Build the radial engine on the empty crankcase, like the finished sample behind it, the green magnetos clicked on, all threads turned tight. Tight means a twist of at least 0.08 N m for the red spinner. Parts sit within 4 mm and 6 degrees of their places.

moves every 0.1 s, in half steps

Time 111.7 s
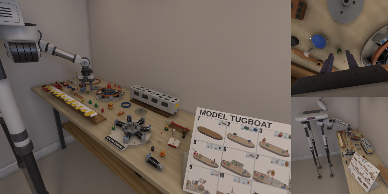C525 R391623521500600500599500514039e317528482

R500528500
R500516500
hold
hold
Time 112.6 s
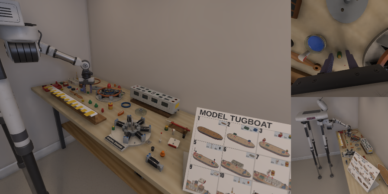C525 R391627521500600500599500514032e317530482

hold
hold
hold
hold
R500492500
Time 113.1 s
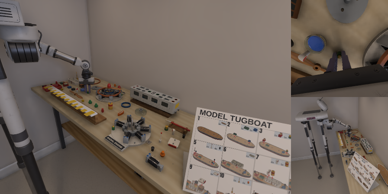C525 R391627521500600500599500514015e317530482

R500476500
R500456500
R500436500
R500434498
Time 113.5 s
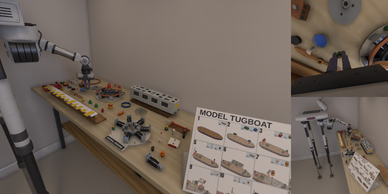C525 R391616521500600500599500515015e316525481

R498450500
R500472500
R502488500
hold
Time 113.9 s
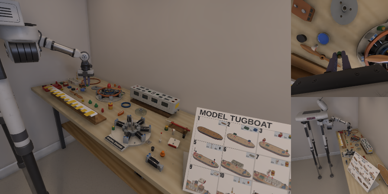C525 R391611521500600500599500515015e316521480

hold
R498486500
R498466500
R500440500
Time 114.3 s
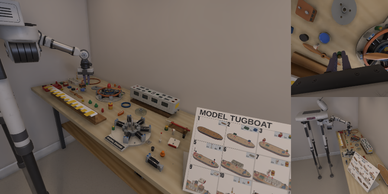C525 R391606521500600500599500515015e315519480

R503422496
R515412478500496502500
R533418452500492502500
R556448426498486500500
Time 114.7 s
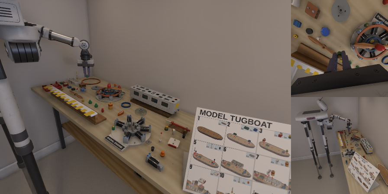C525 R396588514500600501598500519015e315508477

R573482406498482500500
R578498397500480500500e544488527
R578502397500480500500
R578502397498478500500
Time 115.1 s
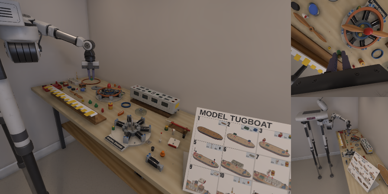C525 R411588495500600500595500531015e324504482

R578500397498478500500
R578500397500478500500
R578500397500480500500
R578500397498480500500
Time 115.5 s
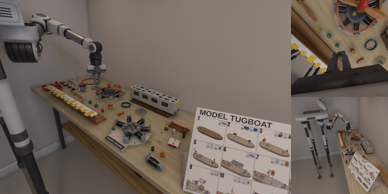C525 R428588473499600500589500546015e343502491

R578500397498478498500
R578500397500478498500
R578500397500478500500
R580500397498478500500
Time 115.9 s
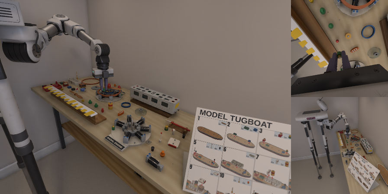C525 R447588448500600500580500561015e371500494

R580500397498478500500
R578500397500480500500
R578500397500480500500
R578500397500480498500
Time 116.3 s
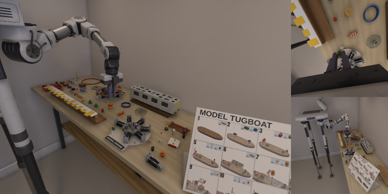C525 R464588426499600500569500572015e401501489

R578498397500478498500
R578498397500478500500
R580500397498480500500
R580500397498480498500
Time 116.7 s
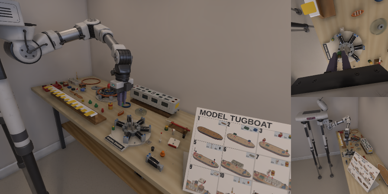C525 R482588404499600500557500582015e426503475

R580500397500480498500
R578506399500480500500
R573522404500480500500
R553562433500486498500
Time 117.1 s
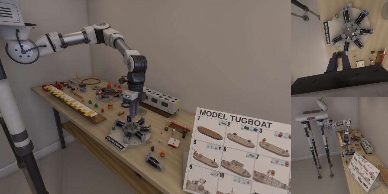C525 R497591383499600500545500589015e445507456

R529598466498492498500
R512608490
R502598498
R500578502
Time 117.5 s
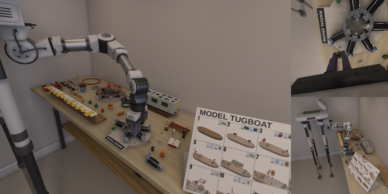C525 R500613380500600500543500590015e451520450

R500556502
R500536502
R500522502
R500508500
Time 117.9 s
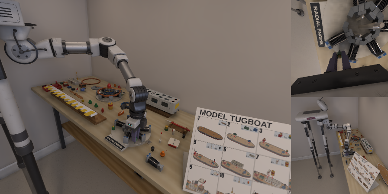C525 R500620381500600500543500590015e452525449

R500502500
hold
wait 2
R500502500
R498504500
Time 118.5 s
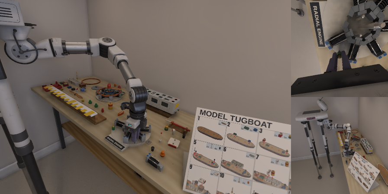C525 R500620381500600500543500590015e452525449

R498508500
R498510500
R500512500
R500512500
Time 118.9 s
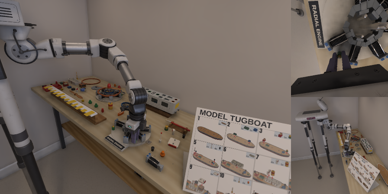C525 R499622381500600500543500590015e452526449

R500512500
R500510500
R500510500
R500508500
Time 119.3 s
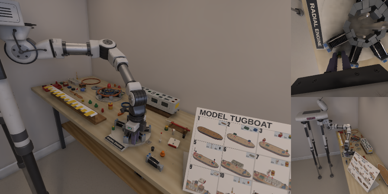C525 R500624381500600500543500590015e452527448

hold
hold
R500502500
R500498500
R500496500
hold
hold
R500500500
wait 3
R500500500500500500510
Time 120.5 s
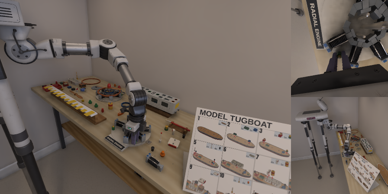C525 R500624381500600500543500590015e452527448

R500500500500500500508
hold
hold
R500494500
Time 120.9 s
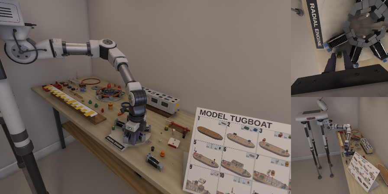C525 R500624381500600500543500590023e452527448

R500478500
R500458500
R502436498500502500500
R513434484500504500527
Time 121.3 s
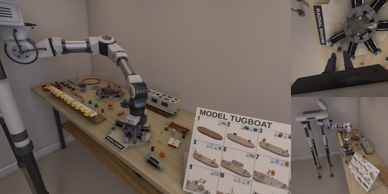C525 R500613380500600500544500590023e451522449

R537460455500510500500
R557488430500516500500
R565500421500520500500
R562500422500520500500
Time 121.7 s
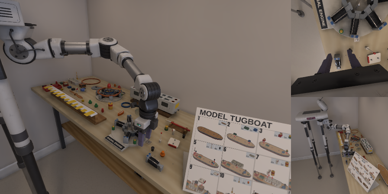C525 R512610366500600500554500584050e457524436

R562500424500518500500
R555506433500514500500
R537516455500510498500
R520522477500506498500
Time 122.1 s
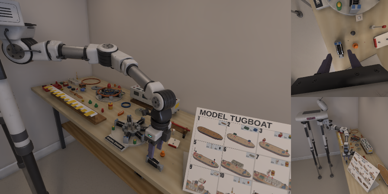C525 R521611354500600500561500579050e461530418

R509520493
R502516498
hold
hold
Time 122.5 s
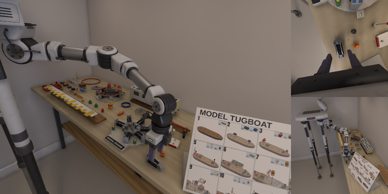C525 R522615353500600500562500578050e461532416

hold
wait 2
R498520502
R498540502498500500500
R498554502
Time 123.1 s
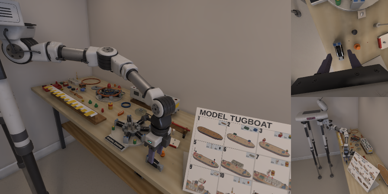C525 R522619354500600500562500578050e461534416

R500554500
R500540500
R500520500
R500506500
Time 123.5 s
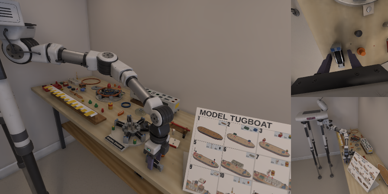C525 R522627354500600500562500578050e460539415

hold
hold
hold
R500500500500500500468
hold
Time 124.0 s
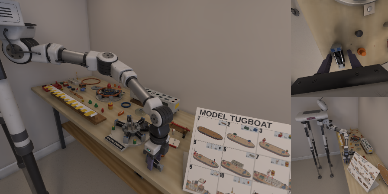C525 R522627354500600500562500578047e460539415

hold
hold
hold
hold
R500492500
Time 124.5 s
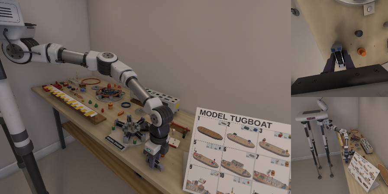C525 R522627354500600500562500578027e460539415

R500476500
R500454500
R500434500
R500434500
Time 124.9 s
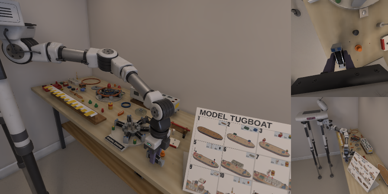C525 R522618354500600499562500578027e461534417

R500448502
R500470500
hold
hold
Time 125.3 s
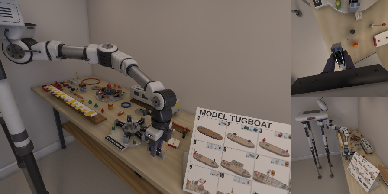C525 R522611354500600500562500578027e461530418

hold
hold
R498484502500498500500
R491470507500494500500
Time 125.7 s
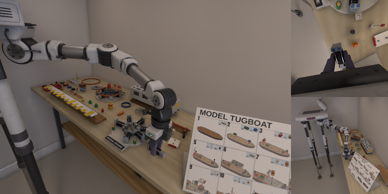C525 R521609354500600499561500579027e460529418

R474460524500482500500
R455462546502466500500
R438474563502454502500
R426490572500446502500
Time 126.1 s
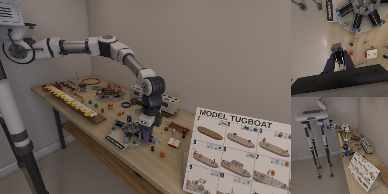C525 R511603364501600500539500592027e458521431

R422498575500442502500
R422500575502442502500
R422500575502442502500
R422502575500440502500e452458574
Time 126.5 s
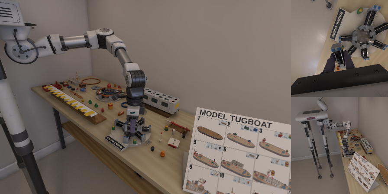C525 R495602380501600500497500600027e450514450

R422502577500440502500e449460569
R424506573502444502500
R436526561502452502500
R450548547500462502500
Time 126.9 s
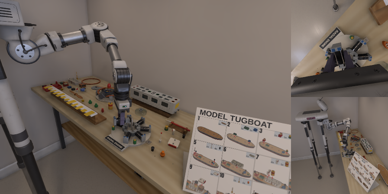C525 R480606394500600500459500591027e439507463

R472554526500480500500
R491550509500494500500
R500536500
R502522500
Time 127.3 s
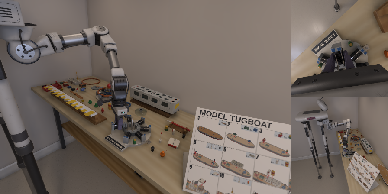C525 R478616396500600500454500589027e439512465

R500510500
hold
hold
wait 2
R502500500500500498500
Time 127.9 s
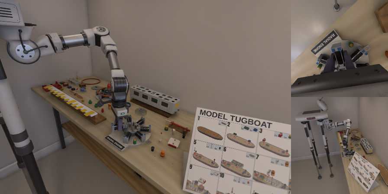C525 R477616396500600500455500589027e439512465

R506504503
R508506503501500496500
R506508501
R500510500
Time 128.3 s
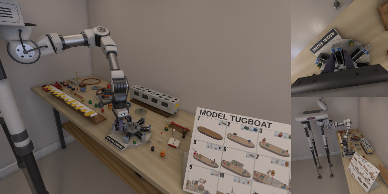C525 R479618396502600500455501589027e439513465

R500512500
R500512500
R500512500
R500512500
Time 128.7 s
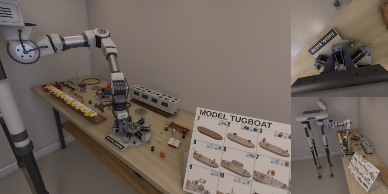C525 R479620396502600500455501589027e440515465

R500510500
R500510500
R500512500
R500512500
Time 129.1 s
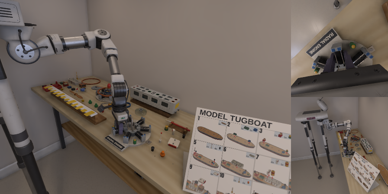C525 R478623396502600500455501589027e441516464

R500512500
R500508500
R500504500
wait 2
R500502500500500500510
R500502500500500500509
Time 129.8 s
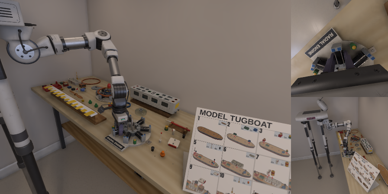C525 R479624396502600500455501589027e441517464

hold
hold
hold
hold
R500492500
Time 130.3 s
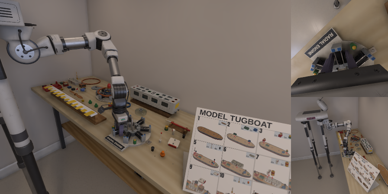C525 R479624396502600500455501589036e441518464

R500478500
R500456500
R500432500
R492420515500500500504
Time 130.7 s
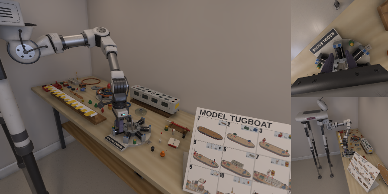C525 R479616396502600500455501589036e439512465

R477420545500496500500
R462438575500492502500e421472569
R451468598500490502500e407492579
R445492609500490500500e398492576
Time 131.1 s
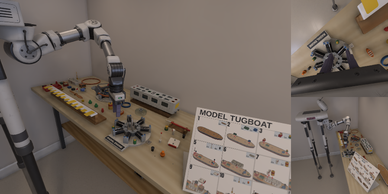C525 R471603410502600500450501587040e423505478

R442500613500490500500e391498568
R441500612500488502500e381514567
R442500613500488502500e378514556
R442502613500488500500
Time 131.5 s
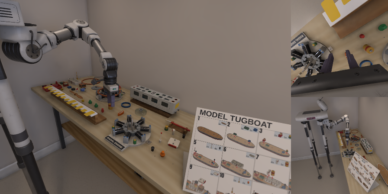C525 R459602435501600500443501582040e398506492

R443500611502490500500
R443500611502490500500
R442500613500488502500e383500511
R442500615500488502500e379522508
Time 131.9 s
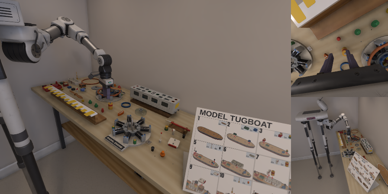C525 R446602459501600500437501578040e372504496

R442500613500488500500e389520499
R444500613502488500500e402506491
R444500613502488500500e415498485
R442500613500488500500
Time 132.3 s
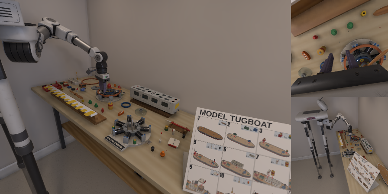C525 R433602483501600500430501572040e351506494

R442500613500490500500
R442500613500490502500
R444500613502488502500
R444500613502488500500
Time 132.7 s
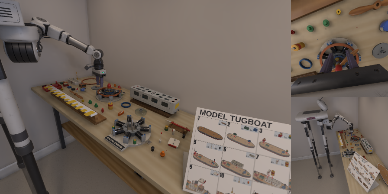C525 R421602507500600500425500566040e339507491

R444500613500488500500
R442500613500488500500
R442500613502488500500
R442502613502490500500
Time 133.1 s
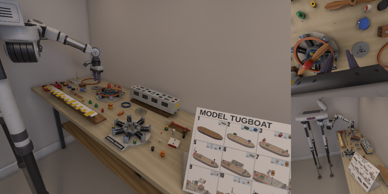C525 R408602531500600500419500559040e334511489

R444504613500490500500
R451520598500490500500
R468548566
R483566534502496500500
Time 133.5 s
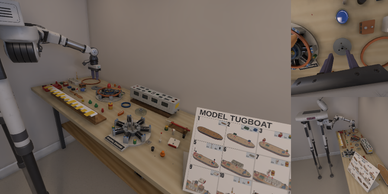C525 R397607550500600499416501554040e335518491

R496562514
R500546502
R502530498
R502516500
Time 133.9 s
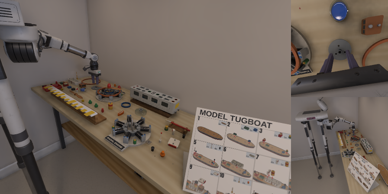C525 R397617552500600500415500553040e337525493

hold
R500502500
hold
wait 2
R500512500
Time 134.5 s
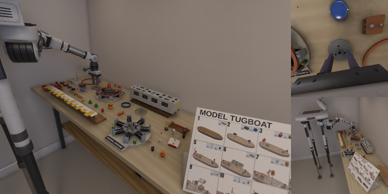C525 R397618552500600500415500553040e337525493

R500524500
R500532498
R502532500
R500524500
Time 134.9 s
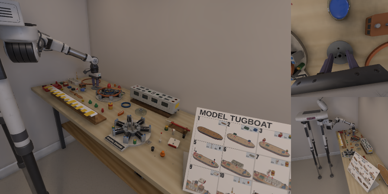C525 R397624552500600500415500553040e338529493

R500516500
hold
hold
hold
R498500500500500500468
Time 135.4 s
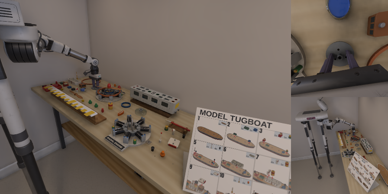C525 R397626552500600500415500553040e338530494

hold
R500500500
hold
hold
